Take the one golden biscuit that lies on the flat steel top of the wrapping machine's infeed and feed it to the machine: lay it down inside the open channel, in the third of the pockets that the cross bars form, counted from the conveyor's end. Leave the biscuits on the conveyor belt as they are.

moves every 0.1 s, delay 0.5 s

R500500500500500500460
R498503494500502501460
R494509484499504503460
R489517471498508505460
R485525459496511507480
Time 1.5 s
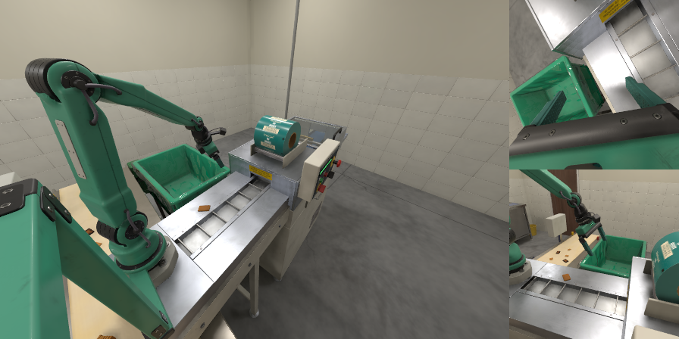C535 R457607426517590540555525420110

R482531452495514508500
R480535448494516509500
R480537448492516510500
R481539450490516510500
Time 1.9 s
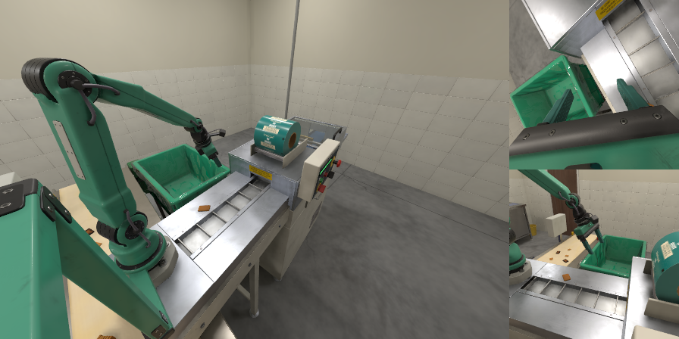C535 R456608423517590540552526419071

R482539454488516510500
R484539459487515510500
R487536467486513509500
R490533474486511508500
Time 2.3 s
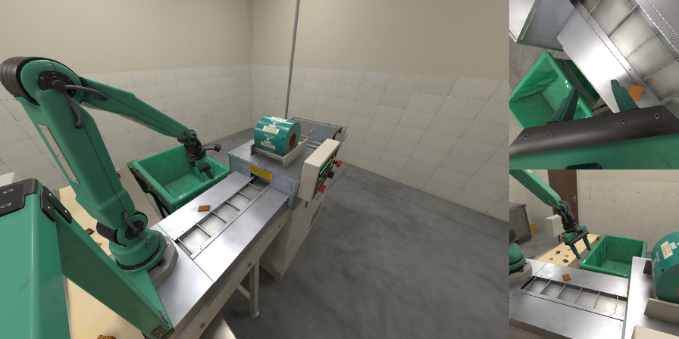C535 R450618408514593533537526411060

R493527482487508507500
R496521489489506505500
R498514495492504504500
hold
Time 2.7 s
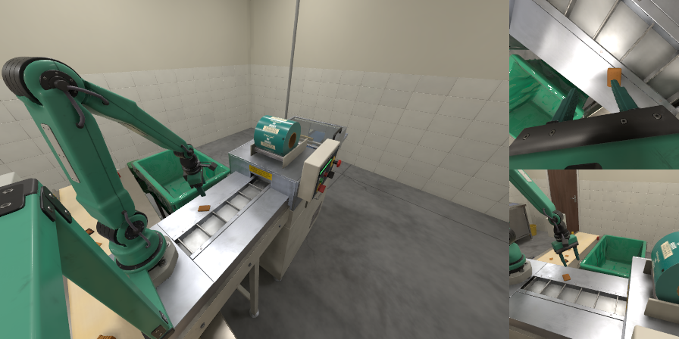C535 R444631393508598519518517403060

hold
hold
hold
R502507498500501500488
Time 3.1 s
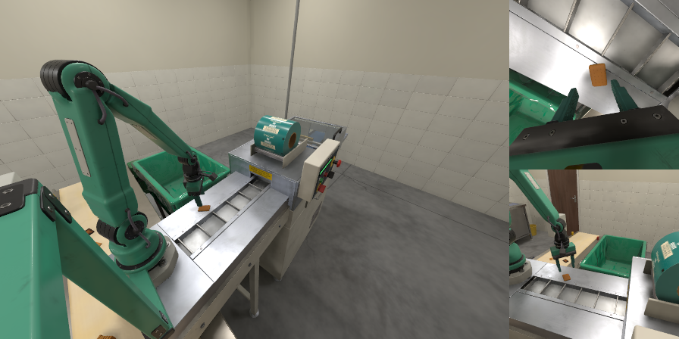C535 R442639388502600504508504400060

R504515496500502500500
R505522495
R505524496500502500500
R504521498
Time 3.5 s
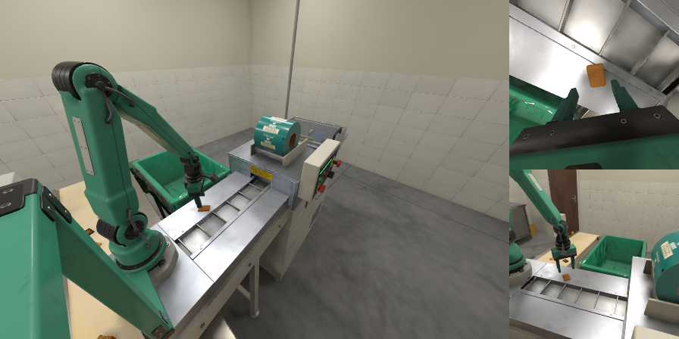C535 R442641388501600502507501400060

R502517499
R501511500
hold
R500503500
